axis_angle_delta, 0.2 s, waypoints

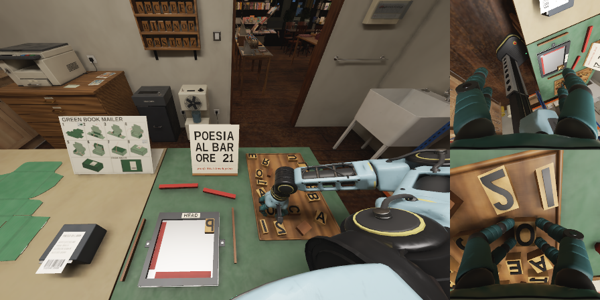R 292 -325 31, 0 0 -100, 55 84 0, 31, tips 19 -23 130, 19 24 131, -19 24 131, -19 -23 131. L 245 433 349, 0 -39 -92, 72 -64 27, 112, tips 19 66 131, 19 -66 131, -19 -66 131, -19 66 131. Base. Camera 126 -34 654, 65 -30 -70, -42 -91 0

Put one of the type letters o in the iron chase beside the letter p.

right position: 0.1 0.1 0.0; gripper: 1.6; thumb: 0.0 0.8 -0.2; index: 0.0 -1.5 -0.5; middle: 0.0 -1.4 -0.4; ring: 0.0 1.4 -0.4
left position: 0.0 0.0 0.0
